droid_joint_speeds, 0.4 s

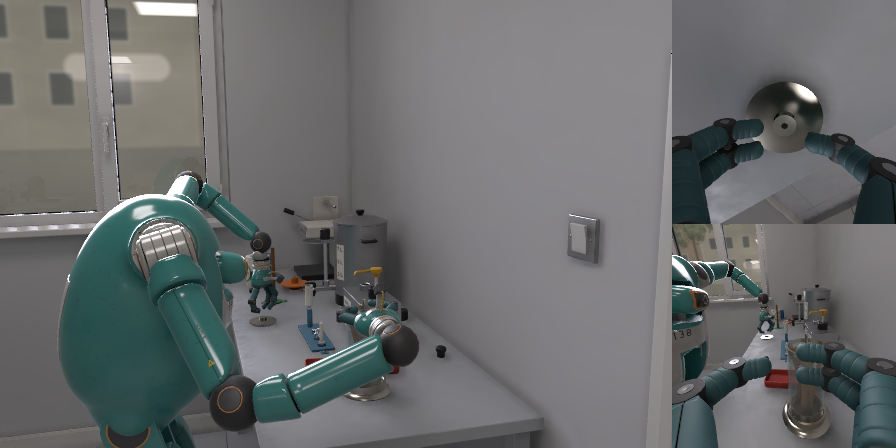R joints 25 40 15 89 129 -94 22, 417 -253 253, 1 100 1, 100 -1 0, 21, tips 0 -20 129, 12 18 131, -12 18 130. L joints 32 108 -58 116 92 -50 72, 286 490 43, 0 -1 -100, -65 -76 1, 36, tips 0 27 130, 12 -26 131, -12 -26 131. Torso joints 473. Base. Camera 79 -1420 614, 23 96 -15, 97 -24 -2

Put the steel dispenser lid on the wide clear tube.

[0.00, 0.00, 0.00, 0.00, 0.00, 0.00, 0.00, 0.83, 0.000, 0.000, 0.000, 0.000, 0.000, 0.000, 0.000, 0.000, 0.000, -0.04, -0.14, -0.03, -0.09, -0.13, 0.03, 0.04, 0.75, 0.000, -0.014, 0.000, 0.000, 0.008, 0.000, 0.000, 0.008, 0.000, 0.000, 0.000, 0.000, 0.000]
